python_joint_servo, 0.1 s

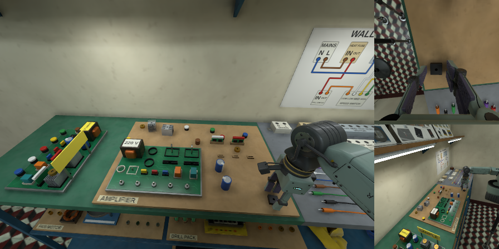R joints 108 99 -77 128 -75 95 -62, 496 -250 40, 0 0 -100, 99 -12 0, 44. Torso joints 583. Base. Head 4 38. Camera 242 6 505, 79 5 -62, 7 -100 0
arm.servo_j([1.885, 1.723, -1.337, 2.227, -1.308, 1.657, -1.075])
arm.gripper.move(0.044)
torso.move(0.583)
base.move(0.000, 0.000, 0.000)
head.move(0.068, 0.663)

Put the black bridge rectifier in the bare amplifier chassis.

arm.servo_j([1.886, 1.719, -1.343, 2.229, -1.316, 1.654, -1.077])
arm.gripper.move(0.016)
